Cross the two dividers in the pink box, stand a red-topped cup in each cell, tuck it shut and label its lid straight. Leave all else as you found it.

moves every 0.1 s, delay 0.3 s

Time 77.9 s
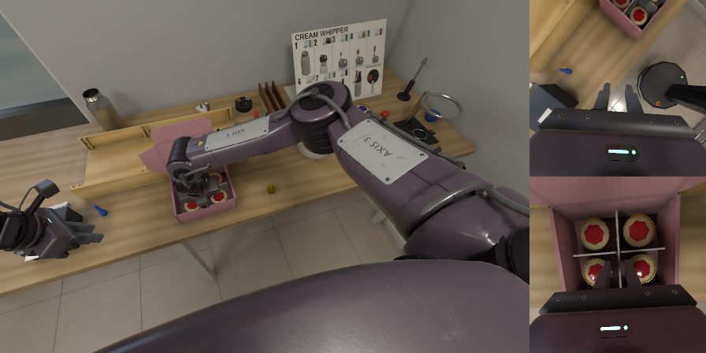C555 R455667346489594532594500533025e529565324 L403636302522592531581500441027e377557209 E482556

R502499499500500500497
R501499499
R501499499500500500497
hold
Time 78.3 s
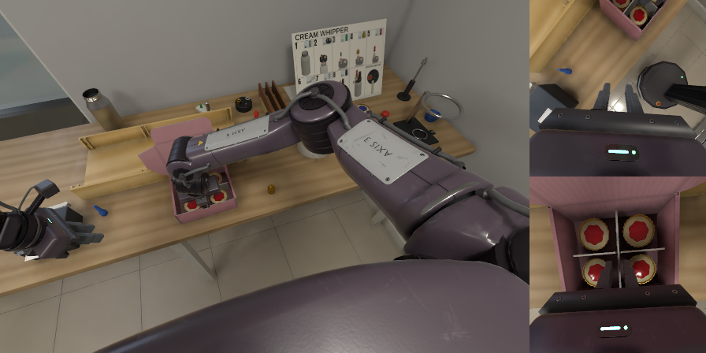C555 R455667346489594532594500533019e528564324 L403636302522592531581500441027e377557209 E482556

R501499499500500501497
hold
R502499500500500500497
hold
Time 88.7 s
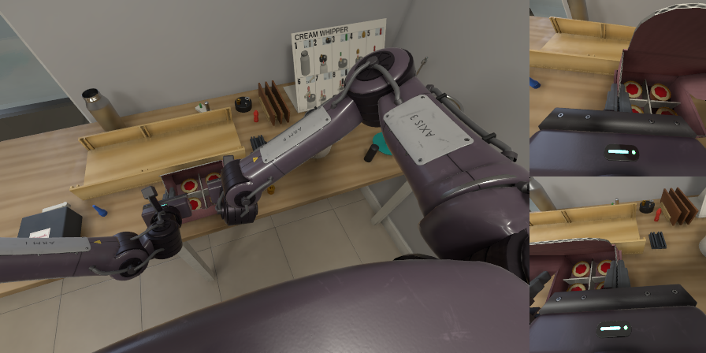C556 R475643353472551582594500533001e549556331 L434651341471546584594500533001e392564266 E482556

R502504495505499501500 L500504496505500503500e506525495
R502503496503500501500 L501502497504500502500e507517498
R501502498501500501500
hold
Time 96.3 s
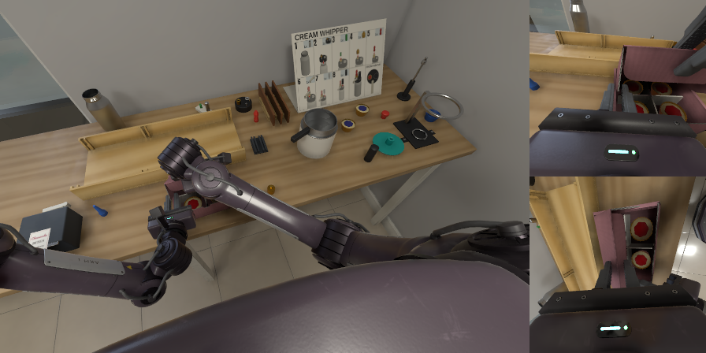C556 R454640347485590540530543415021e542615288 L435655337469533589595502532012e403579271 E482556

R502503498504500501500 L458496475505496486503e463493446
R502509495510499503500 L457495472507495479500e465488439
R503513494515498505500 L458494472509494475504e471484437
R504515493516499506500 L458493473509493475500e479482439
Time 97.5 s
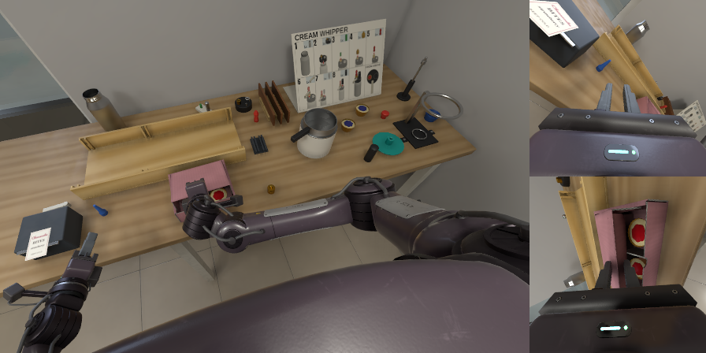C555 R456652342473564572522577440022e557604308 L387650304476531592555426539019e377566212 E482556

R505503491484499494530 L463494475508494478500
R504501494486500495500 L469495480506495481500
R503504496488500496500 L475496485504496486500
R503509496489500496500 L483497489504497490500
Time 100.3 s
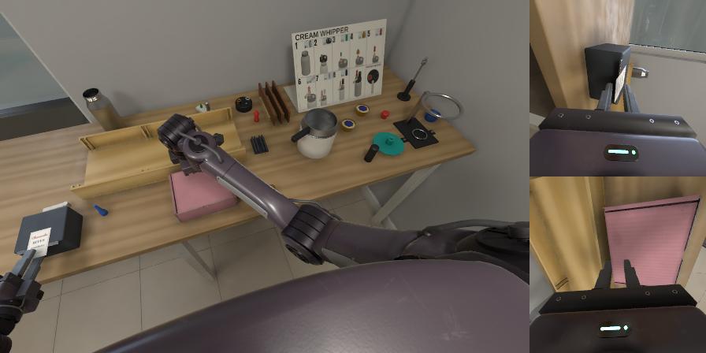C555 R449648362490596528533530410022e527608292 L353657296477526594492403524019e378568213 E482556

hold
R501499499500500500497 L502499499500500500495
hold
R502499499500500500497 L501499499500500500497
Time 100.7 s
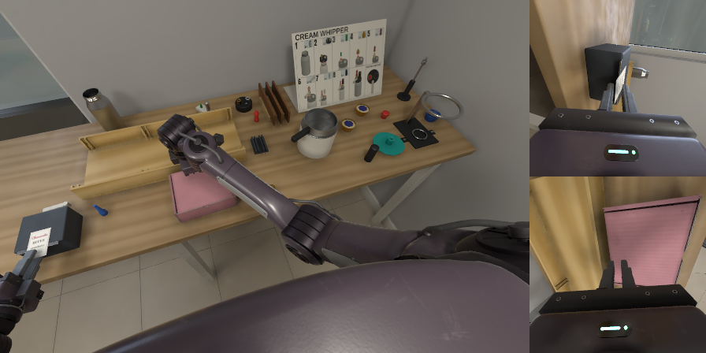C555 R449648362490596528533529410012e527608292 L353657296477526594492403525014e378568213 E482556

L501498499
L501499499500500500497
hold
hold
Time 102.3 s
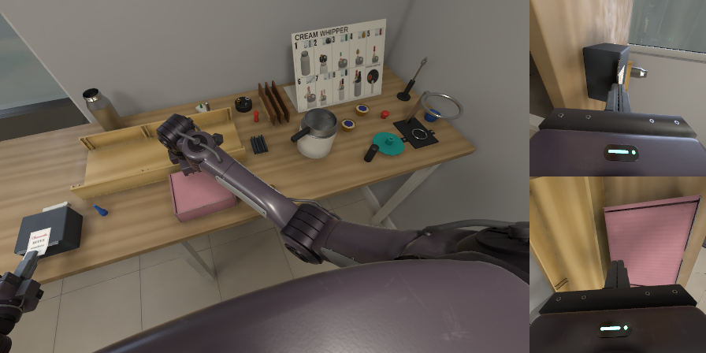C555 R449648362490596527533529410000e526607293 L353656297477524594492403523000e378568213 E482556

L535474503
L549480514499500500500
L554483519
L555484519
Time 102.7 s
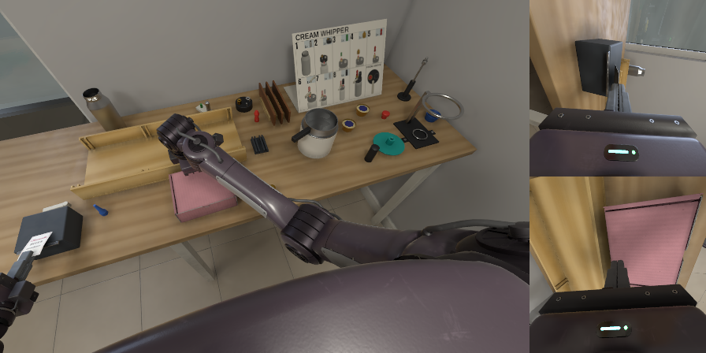C555 R449648362490596527533529410000e527608292 L357649294477526594492403525000e378560206 E482556

L555487519
L556490520
L555494521499500500500e500522528
L555498522e501525535
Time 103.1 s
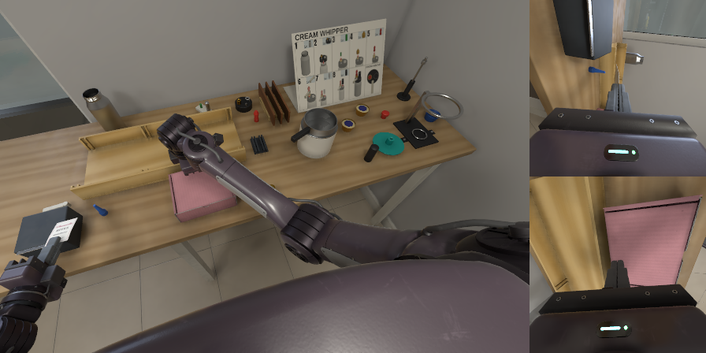C555 R449648362490596527533529410000e527607292 L379641302477527593492404526000e378558204 E482556

L555502524500500499500
L554506525499500499500
L553509525
L553511525
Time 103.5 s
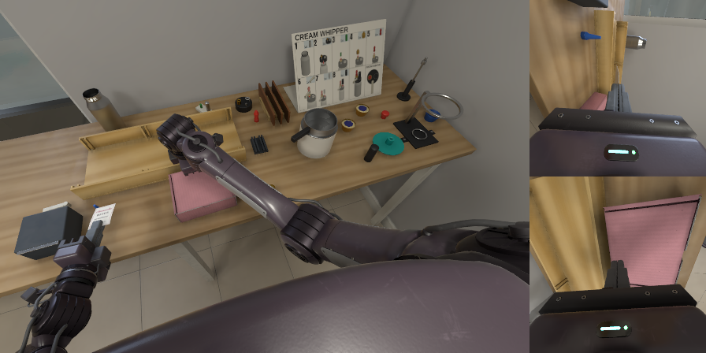C555 R449648362490596527533529410000e527607293 L400638310477528593492404527000e377567215 E482556

L552512525499499500500e530542532
L551512526e534541525
L549513526499500499500e536538521
L545512526499500499500e535530522
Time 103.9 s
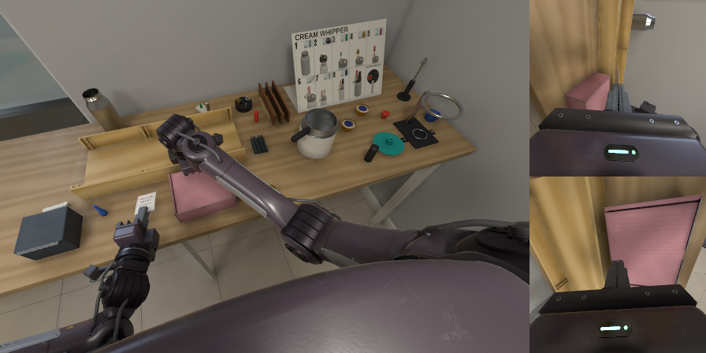C556 R449648362490596527533529410000e527607292 L427642323477529593491404528000e385584232 E482556

L535511525499500500500e530519522
L525510524499500500500
L515507520
L508504514
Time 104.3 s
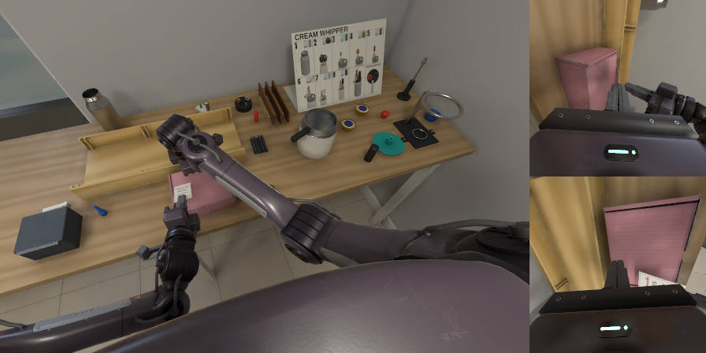C556 R448648361490596527533529410000e526607292 L447648335476531592490405529000e400601243 E482556

L504501507
hold
hold
R503508498 L501503501
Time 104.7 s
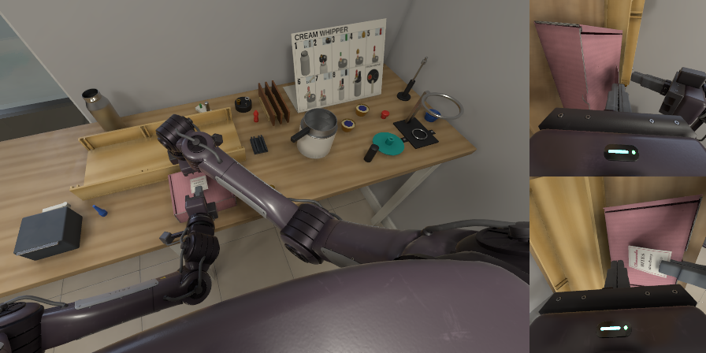C556 R448648361490596527533529410000e526607292 L454652344476532592490405530000e408605249 E482556

R503516498 L501507503
R503518497 L501508503500499500500
R503516497 L501507502501499500500
R503513498
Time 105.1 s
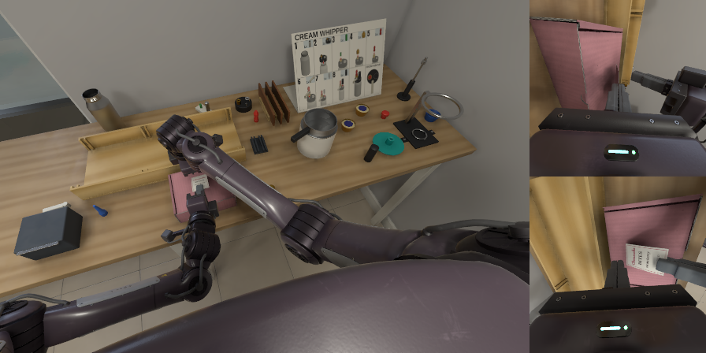C556 R449650361490596528533529410000e527608292 L455653345476532592490405530000e409605249 E482556

R501509499 L501500499
R501507499
R501506499
R501504499
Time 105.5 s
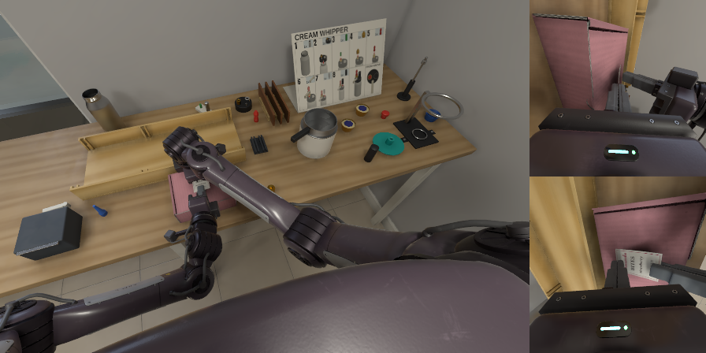C556 R449657360490596527533529410000e528609291 L455656347475531592489405529000e411606249 E482556

hold
hold
L502499499500500500513
hold
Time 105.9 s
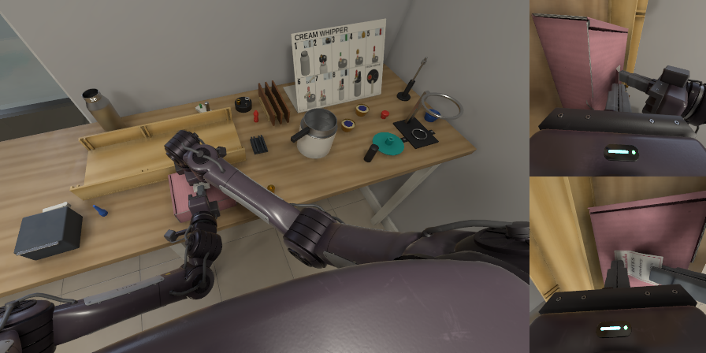C555 R449660361490596528533529410000e527609291 L454656347475531592489405529000e410606250 E482556

hold
hold
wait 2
L501499496
L502496490
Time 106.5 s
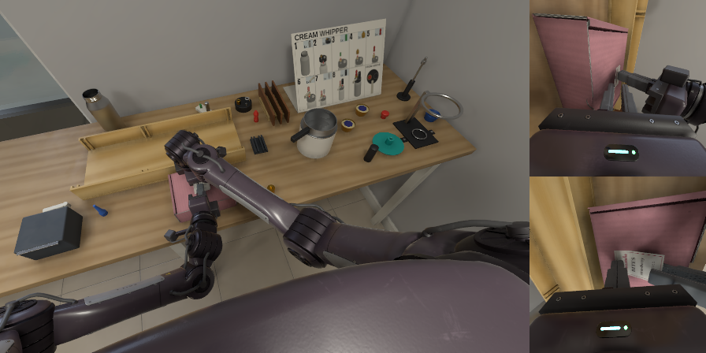C555 R449660361490596528533529410000e527609291 L454656347475531592489405529013e411606250 E482556

L499494483
R501502499 L492493478
L483490475499500500500e479489488
L476488475498500500500e473483486
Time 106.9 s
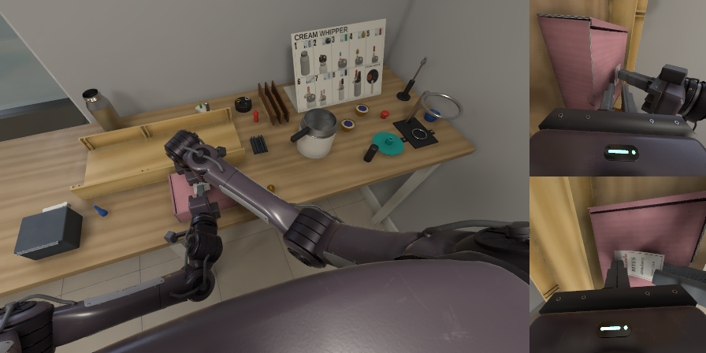C555 R449660361490596527533529410000e527609291 L455655345475531592489405529013e410606249 E482556

R501499499 L469485477495499499509e466476481
R501494499 L462481480490499497500e458465476
R503492492 L462479484488499496514
R508494480 L468481486489499497500
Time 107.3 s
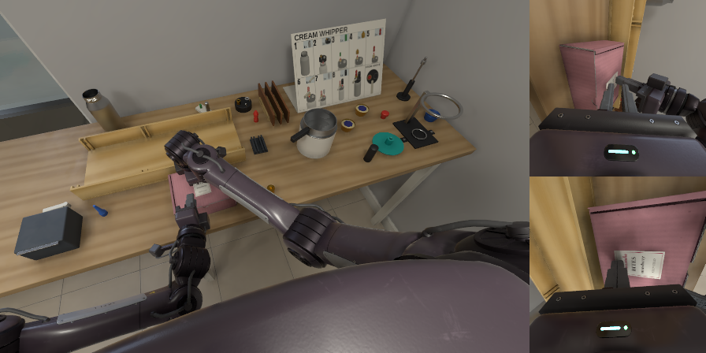C555 R449660361490596528533529410000e527609291 L448651335476533591489406531013e402602243 E482556

R510500477 L476485488491499498503
R507505488 L484489491493499499500
R503507498 L491494495496500499500
R501506501 L497498499
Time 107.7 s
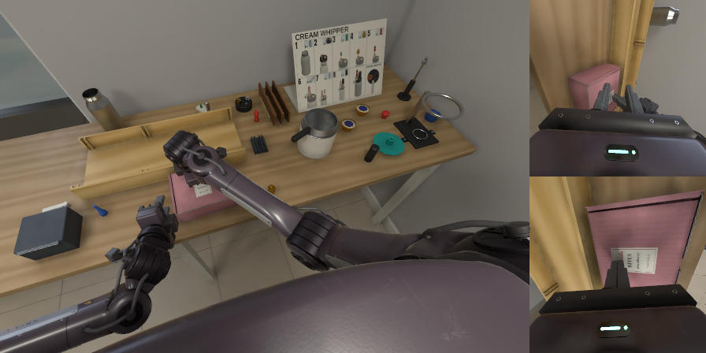C556 R450658358490596527533529410000e531611288 L434644327476547585484412544027e386586231 E482556

R500503500
L501499499
R501499500
R501494500
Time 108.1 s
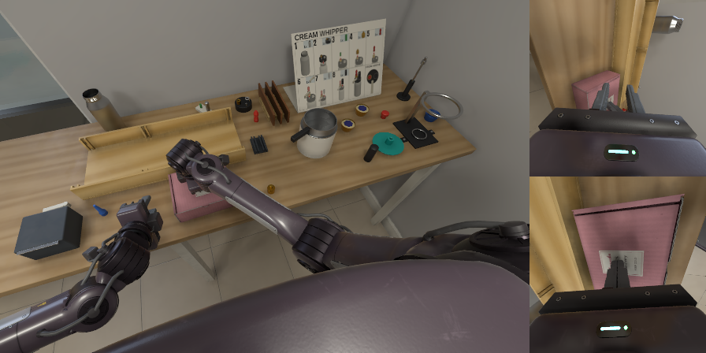C555 R452660354490596528533529410000e532613288 L427640325477554581482416551030e381578225 E482556

R504491492
R509493479
R510500478
R505506488
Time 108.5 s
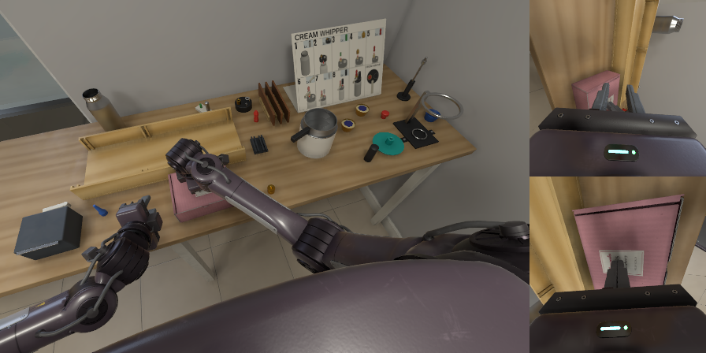C555 R452659354490596527533529410000e532613287 L427640325477554581482416551030e381578225 E482556

R502508497
R500506500
L501500500
hold
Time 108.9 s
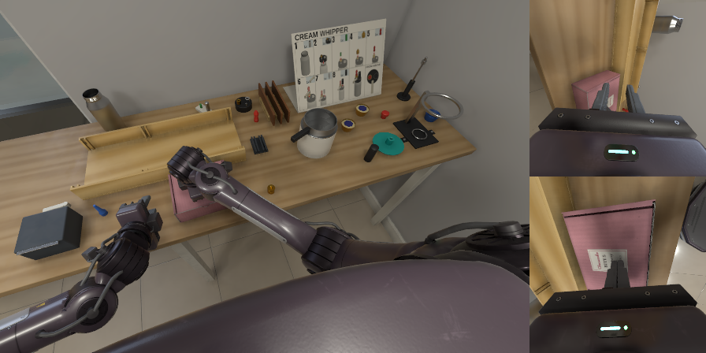C555 R454658347490596528533529410000e537616284 L427640325477554581482416551030e381578225 E482556

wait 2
R503490500501500501500
R508479500502500501515
R524472500504500502500
R539472500506500502528
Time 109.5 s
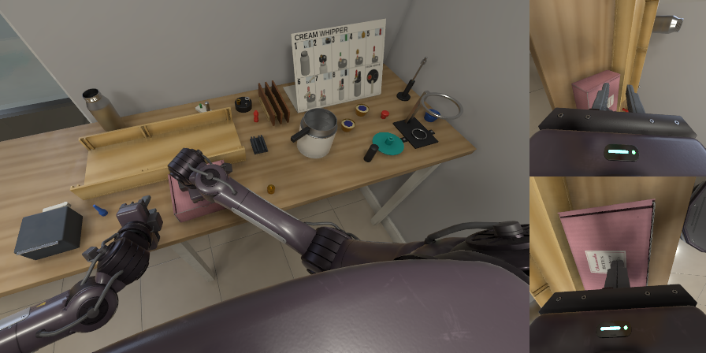C555 R454660347490596527533529410000e536616284 L427640325477554581482416551030e381578225 E482556

R545473500507500503500
R543475501508500503523
R536479501507500502500
R529483501505500501504
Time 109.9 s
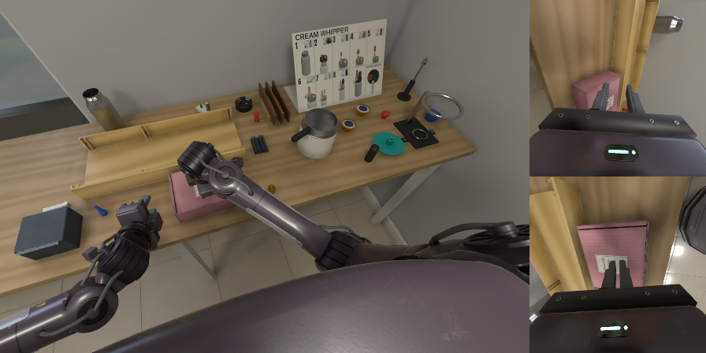C556 R462651347488594532532534412006e547618282 L427640325477554581482416551030e381578225 E482556

R521488500503500501500
R515491500502501501500
R508495499
R503498499501500500500
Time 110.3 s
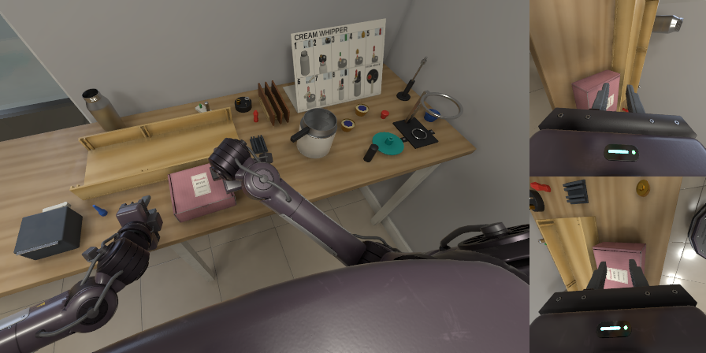C555 R479640348484589542531545416040e560621278 L427640325477554581482416551030e380578225 E482556

hold
hold
hold
hold
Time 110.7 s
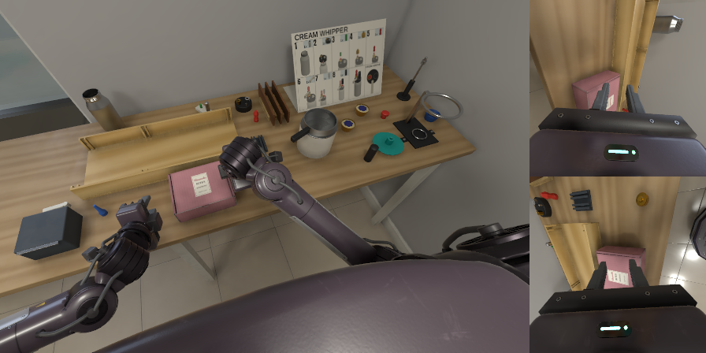C555 R483638348483588544530547417040e563621276 L427640325477554581482416551030e381578225 E482556

hold
hold
hold
hold
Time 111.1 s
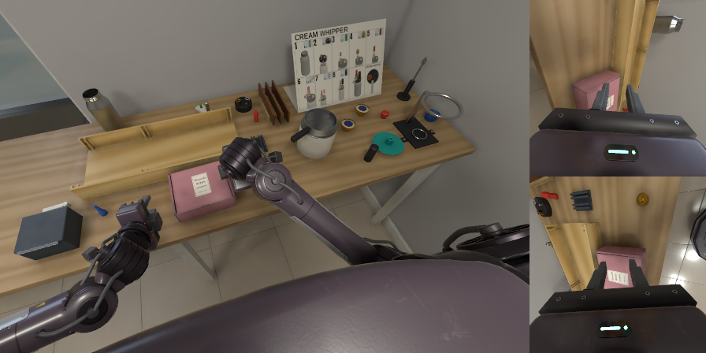C555 R483638348484588544530547417040e563621277 L427640325477554581482416551030e381578225 E482556

hold
hold
hold
hold
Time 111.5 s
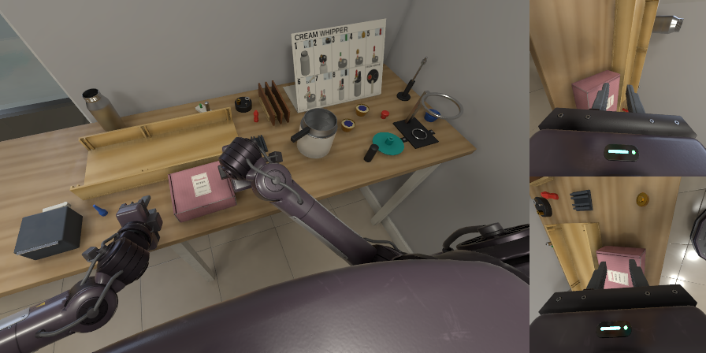C555 R483638348484588544530547417040e563621277 L427640325477554581482416551030e381578225 E482556

done
